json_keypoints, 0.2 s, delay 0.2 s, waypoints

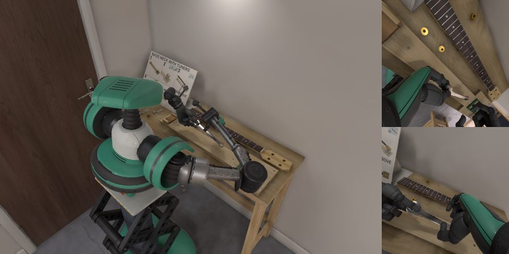R 458 -61 995, 0 32 -95, 100 -2 -1, 18, tips 17 24 106, 17 70 108, 7 43 74, -10 41 66, -21 39 59. L 457 27 972, 5 -96 -29, -20 -29 94, 0, tips 16 -40 123, 24 -54 125, 7 -55 125, -10 -43 55, -22 -42 51. Base. Camera -368 -685 1890, 56 51 -65, 68 -74 0
{"right": {"points": [458.4, -98.8, 1108.8, 439.6, -60.2, 995.2, 477.3, -60.8, 995.0], "thumb": [16.6, 23.9, 106.3], "index": [17.0, 69.8, 107.7], "middle": [6.5, 43.4, 73.7], "ring": [-10.1, 40.6, 65.6], "little": [-21.1, 39.5, 59.2]}, "left": {"points": [450.6, 142.3, 1006.3, 455.0, 24.6, 981.5, 459.0, 30.4, 962.8], "thumb": [15.6, -39.5, 123.4], "index": [24.1, -53.9, 125.1], "middle": [7.1, -55.1, 125.2], "ring": [-9.9, -43.3, 55.4], "little": [-22.0, -42.1, 51.1]}, "base": [0.0, 0.0, 0.000]}

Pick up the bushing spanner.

{"right": {"points": [458.3, -98.9, 1108.9, 438.9, -60.2, 995.3, 477.7, -60.9, 995.1], "thumb": [16.5, 24.1, 106.3], "index": [17.6, 70.1, 107.7], "middle": [6.5, 43.3, 73.4], "ring": [-10.2, 40.6, 65.8], "little": [-20.7, 39.5, 59.3]}, "left": {"points": [450.7, 142.3, 1006.1, 454.9, 24.6, 980.9, 458.8, 30.4, 962.2], "thumb": [23.2, -85.9, 91.2], "index": [17.9, -28.9, 110.7], "middle": [3.6, -31.0, 110.2], "ring": [-10.0, -43.6, 55.2], "little": [-21.2, -41.2, 51.1]}, "base": [-18.0, 0.0, 0.000]}
